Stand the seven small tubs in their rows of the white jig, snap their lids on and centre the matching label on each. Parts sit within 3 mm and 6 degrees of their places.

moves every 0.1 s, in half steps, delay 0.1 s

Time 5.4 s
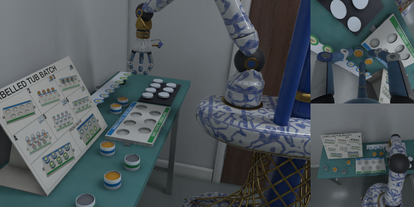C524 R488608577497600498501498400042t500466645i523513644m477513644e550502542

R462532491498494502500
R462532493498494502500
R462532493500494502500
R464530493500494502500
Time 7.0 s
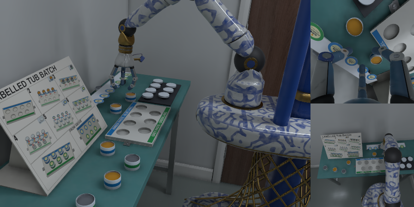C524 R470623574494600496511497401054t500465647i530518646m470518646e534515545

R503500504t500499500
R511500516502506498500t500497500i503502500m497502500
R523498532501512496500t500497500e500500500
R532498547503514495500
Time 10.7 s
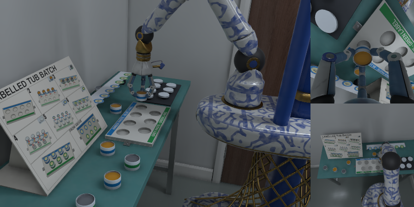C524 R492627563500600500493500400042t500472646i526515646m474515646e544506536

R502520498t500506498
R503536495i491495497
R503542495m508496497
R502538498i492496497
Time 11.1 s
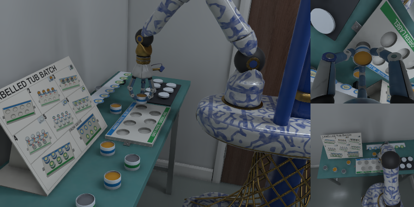C524 R492631562500600500493500400043t500472646i526515646m474515646e541508537

R502528500
R500520500t500505498i494497498m507497498
R500512500t500502499i498499499m502499499
Rt500499500i501500500m499500500
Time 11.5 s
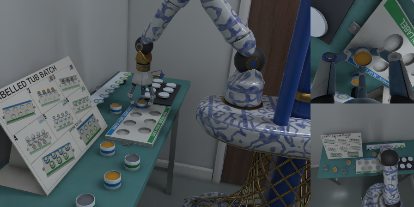C524 R492638562500600500493500400043t500472646i526515646m474515646e537511538

Rt500498500i501500500
Rt500498500i501501500m498501500
Rt500498500i502501500m498501500
Rt500494500i505503500m495503500
Rt500493500m495503500
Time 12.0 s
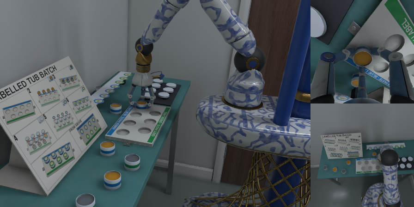C524 R492638562500600500493500400048t500469646i528516646m472516646e537511538

Rt500494500
hold
R500496500
R500490500
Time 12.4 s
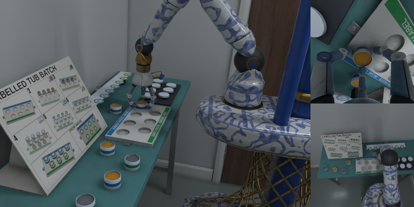C524 R492638562500600500493500400060t500462646i532519646m467519646e537511538

R500488500
R500488500i501500500e506496491
R500486502
R500484500
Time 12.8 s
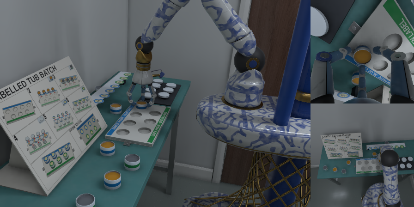C524 R492636562500600500493500400060t500462646i533519646m467519646e538510537

R500482500
R500480500
R498480500t500506499i493496499m507496499
R496480499t500500501i500500501m500500501
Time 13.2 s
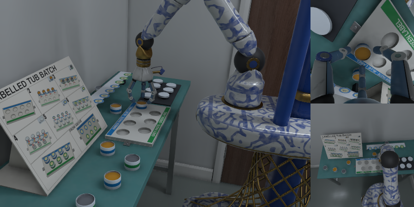C524 R492632562500600500493500400060t500462646i533519646m467519646e541508536

R493478497500502500500t500504499i494497499m506497499
R489478496500508500500t500500501i501501501m499501501
R485482495498514500500
R483486495498520502500
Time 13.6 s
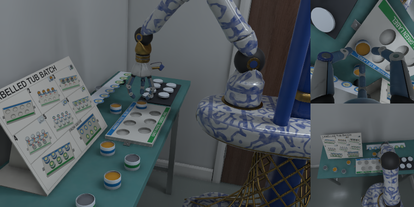C524 R491627561500600500490500400052t500465646i529517646m471517646e543507535

R482488493498526502500
R480490492498528502500
R478494492498528502500
R478496494498530502500
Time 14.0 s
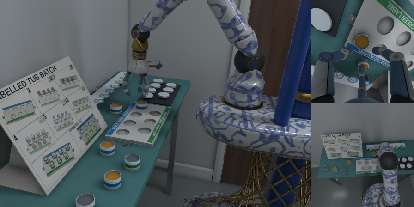C524 R486625560498600499472499404055t500465647i531518647m469518647e542507534

R478496492498532502500
R478496492498532502500
R476498494499534504500e489508484
R478500492499534504500e488510482
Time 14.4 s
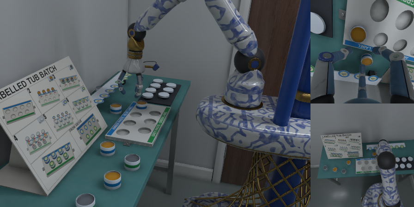C524 R481624558496600499450497413055t500465647i531518647m469518647e540508532

R478500492499536504500e489508486
R478500494496536503500e489510488
R478500492496536503500
R478500492499536504500
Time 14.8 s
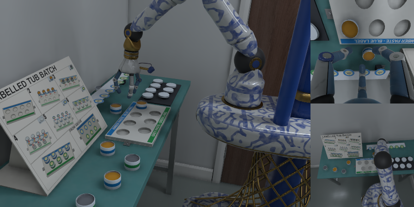C524 R476624556493600499428494430055t500465647i531518647m469518647e538511528

R478500492499536504500
R478500494498534502500
R480502494498534502500
R482504493499534504500
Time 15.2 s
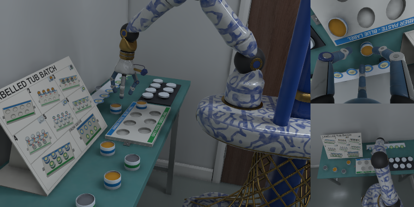C524 R471624555491600500412492453055t500465647i531518647m469518647e536513525

R483502495499534504500
R487502494498532502500
R489504496498530502500
R489506496499528504500
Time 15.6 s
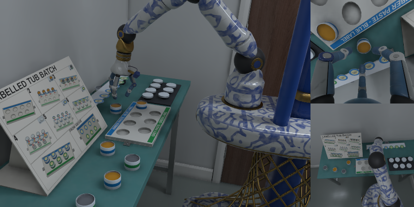C524 R468625554489599501403489477055t500465647i531518647m469518647e534515522

R491506498499526504500
R493506497498524502500
R496504499498522502500
R498504498498518502500
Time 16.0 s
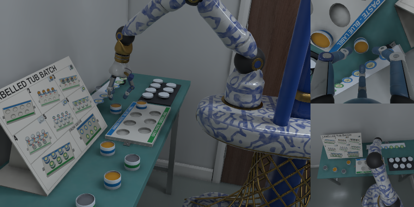C524 R466626553487599503401487498055t500465647i531518647m469518647e533517519

hold
R500500500500502500500
hold
hold
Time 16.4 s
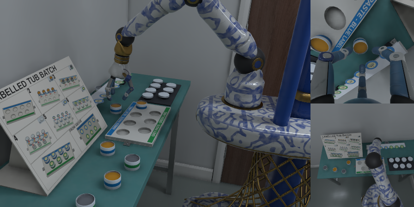C524 R465627553486599503401486506055t500465647i531518647m469518647e532517518

R502516500e493508493
R506532499
R504536499
R502532500
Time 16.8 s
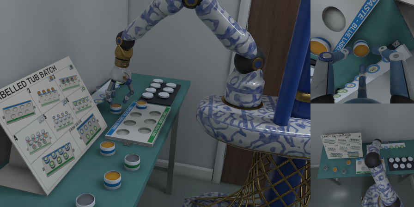C524 R466631553486599503401486506055t500465647i531518647m469518647e531519518

R500528500
R498522500
R498516500
R498512500t500504500i497498500m503498500
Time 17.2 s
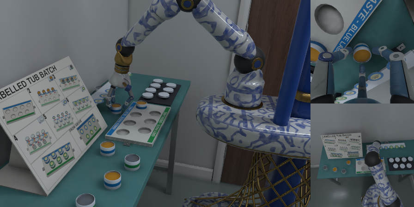C524 R466637553486599503401486506055t500465647i531518647m469518647e528522518

R498508500t500506500i495497500m505497500
R500504500
Rt500504499i495497499m505497499
Rt500509497i489494496m511494496
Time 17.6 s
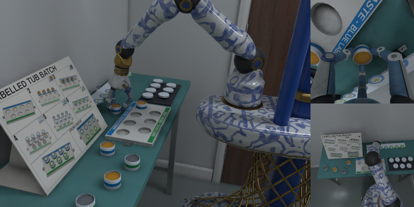C524 R465639553486599503401486506046t500470647i527516647m473516647e527523519

Rt500510496i488493495m512493495
Rt500508497i490495496m510494496
Rt500506498i491495497m509495497
R500492500t500507498i490495497m510494497
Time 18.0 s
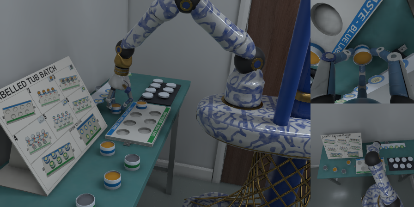C524 R465639553486599503401486506043t500471646i526515646m474515646e527523519

R502484500t500508497i489494496m511494496
R504476501
R504468501
R504452499
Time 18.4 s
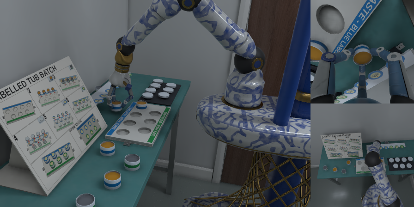C524 R466635553486599503401486506043t500472646i526515646m474515646e529521519

R506442497
R524446487m512493496
R546460477i488494496
R569488466e551464480
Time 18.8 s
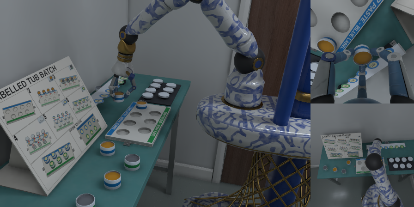C524 R470623551486599503401486506043t500472646i526515646m474515646e536514517

R582516460
R572526463
R552520475
R528510486
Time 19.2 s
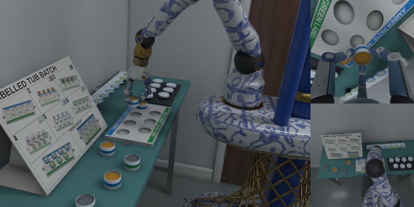C524 R485626543486599504401485506043t500471646i526515646m474515646e546507514

hold
hold
R498500500500500498500
hold
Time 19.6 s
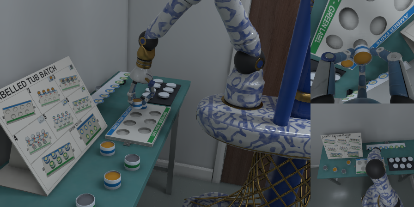C524 R488627542486599503401486506043t500471646i526515646m474515646e548506514

hold
R502518502
R502536502
R500540502
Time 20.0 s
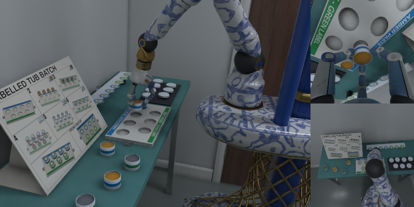C524 R488629542487599503401487506043t500471646i526515646m474515646e546507514

R500536500
R500526500
R500518500t500506498i492495497m509496497
R500510500t500502499i497498499m503499499
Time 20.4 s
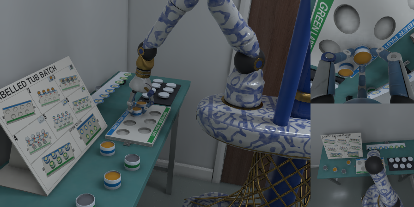C524 R488637542487599503401487506043t500471646i526515646m474515646e541510515

R500504500t500499500i501500500m499500500
Rt500499500i501501500m499500500
Rt500498500i501501500m498501500
Rt500498500i502501500m498501500
Rt500494500i504503500m495503500
Rt500494500i505503500m495503500
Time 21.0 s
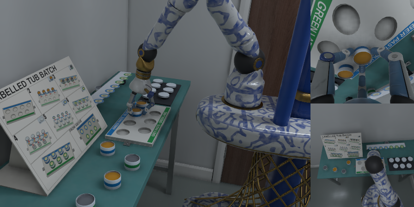C524 R488638542487599503401487506048t500469646i528516646m472516647e540511516

Rt500495500i504503500
R500496500
R500484500
R500468498
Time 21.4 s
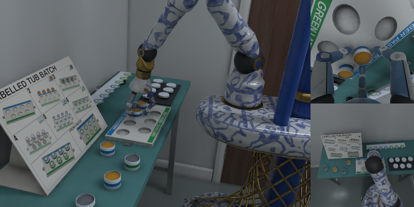C524 R488637542487599503401487506059t500462646i533519647m467519647e540511516

R497456484
R492454469e533486471
R486464452e525494462
R481478436
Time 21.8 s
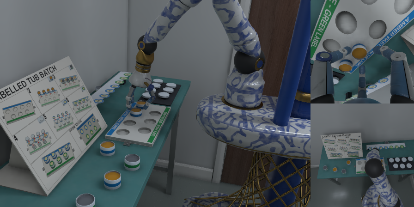C524 R487629539486599503401486506060t500462646i533519647m467519647e546507512

R480490431500494498500
R480498431500486498500
R478500431502480498500
R478500429501476496500
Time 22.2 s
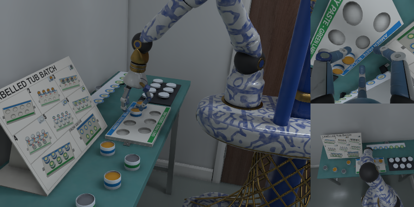C524 R483626524487599503401487501060t500462646i533519647m467519647e549509505

R480500431499472496500
R480500431499468496500
R478500431501466496500e491520473
R478500429501466496500
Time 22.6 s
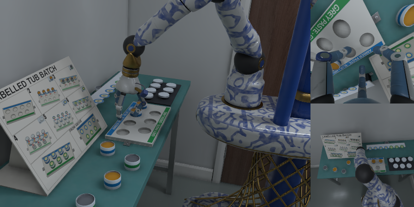C524 R478626508490600501402491480060t500462646i533519647m467519647e547512500

R480500429499466494500
R479500433499466494500
R479500433501466496500
R480500431501468496500
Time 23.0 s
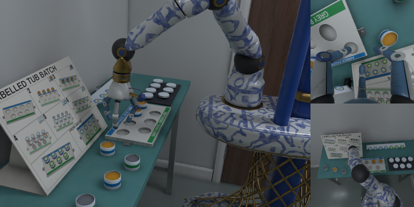C524 R473626492495600500411495455060t500462646i533519647m467519647e544517495

R481500434499470496500
R481500443499472496500
R485500456499474496500
R492500469499478496500
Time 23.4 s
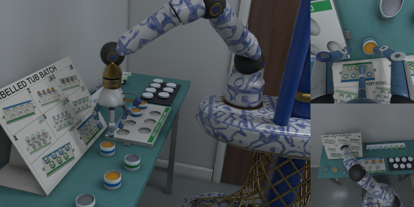C524 R469626478499600500424499435060t500462646i533519647m467519647e540523491

R497500484500488498500
hold
R500498500
hold
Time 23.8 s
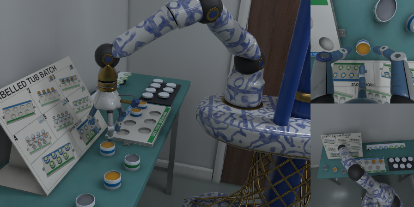C524 R468626474500600500431501428060t500462646i533519647m467519647e538526490

hold
hold
R500522498e498514490
R497542496e491524485
R497548496
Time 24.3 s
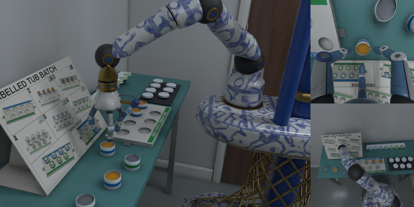C524 R468628473500600500431500428060t500462646i533519647m467519647e538527489

R500542498
R500532500
R500522500t500502500i498499500m503499500
R500512500t500504500i496497500m504498500
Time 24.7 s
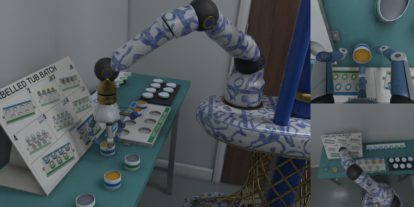C524 R468637473500600500431501428060t500462646i533519647m467519647e536532487

R500504500m504498500
Rt500504500i496498500m504497500
Rt500504500i496498500m504498500
Rt500504500i496498500m504498500
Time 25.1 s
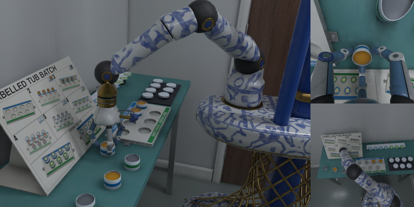C524 R468639473500600500431500428051t500466646i529517646m471517647e535532487

Rt500502500i497498499m504498499
R500496500t500510497i486492495m514492495
R500472502t500519493i476486488m524486488
R504448509t500520492i475486487m525486487
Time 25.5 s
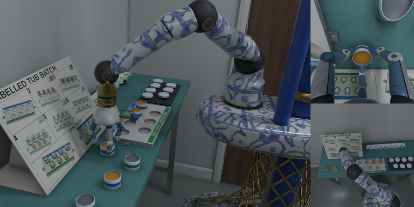C524 R468639473500600500431500428043t500470646i526515646m475515646e535532487

R514442540t500517493i478488489m522488489
R522450573t500515494i481489491m519489491
R529472594t500513495i482489492m517490492
R530492602i483490493m517491493e516460540
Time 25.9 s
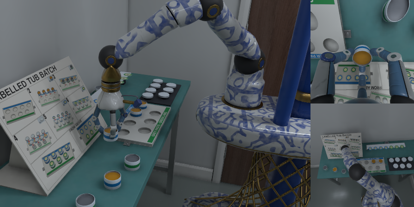C524 R470628481500600500431500428041t500471646i525515646m476514646e540522493

R531500604t500512496i484490493m516491493e512468538
R531500604e508470543
R530500602e507474544
R529500596e504478542
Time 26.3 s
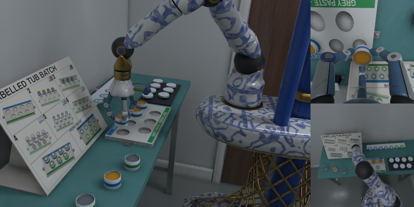C524 R477627504500600500431499428042t500470646i525514646m476514646e542514503

R524500579e503484534
R517500556i485491494m515492494e503490524
R510500529e500496510
hold
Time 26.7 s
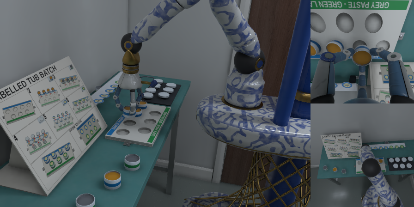C524 R482627522500600500431500428042t500470646i525514646m476514646e543510511

R500500500
Rm514492494
R500502500
R498518498
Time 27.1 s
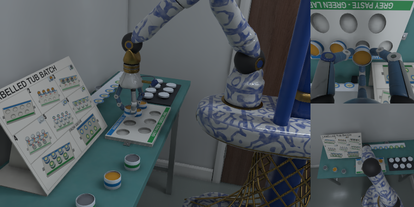C524 R483627523500600500431500428042t500470646i525514646m476514646e543510511

R498538498
R498542498
R498538500
R500528500
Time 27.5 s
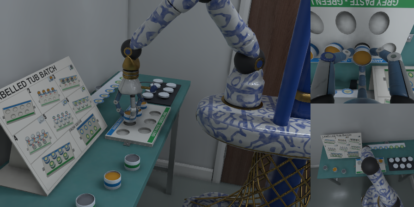C524 R482634523501600500431501428042t500470646i525514646m476514646e539513510

R500518500t500509497i489493496m511494496
R500510500t500503499i496498499m504498499
R500504500t500499500i501500500m499500500
Rt500499500i501501500m499501500
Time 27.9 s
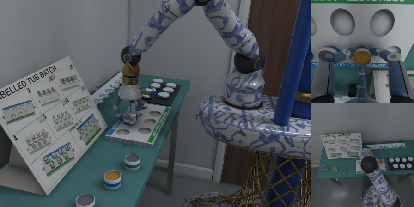C524 R482638523500600500431501428043t500470646i526514646m475514646e537516510

R500502500t500498500i501501500m499501500
Rt500498500i502501500m498501500
Rt500494500i505503500m494503500
Ri505503500m494503500
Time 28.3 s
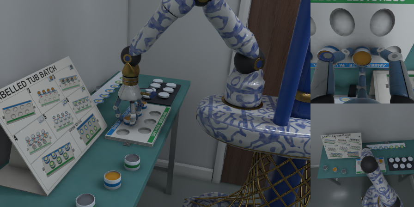C524 R482639523500600500431500428047t500467646i527516646m473515646e536516510

Ri504503500m495503500
R500486500
R500464498
R500450480i501500500
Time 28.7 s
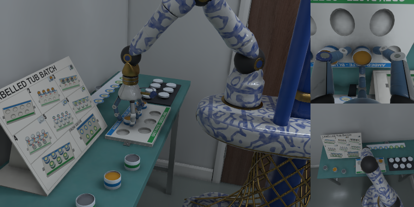C524 R482637523500600500431500428059t500462646i532519646m467519646e537515510

R498448447
R495460423e530492464
R496482409e520504455
R495496403e510512457
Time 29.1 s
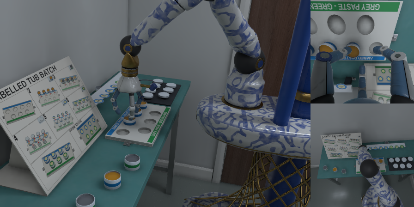C524 R481627512500600500431500428060t500462646i533519646m467519646e544511506

R495500403e508516458
R495500403e506518458
R495500401e506520458
R495500401e504524458
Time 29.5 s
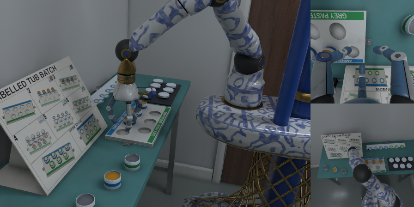C524 R480627490500600501431501428060t500462646i533519646m467519646e546515496

R495500401e504526460
R495500403e502530461
R493500403e501534461
R493500403e499536462
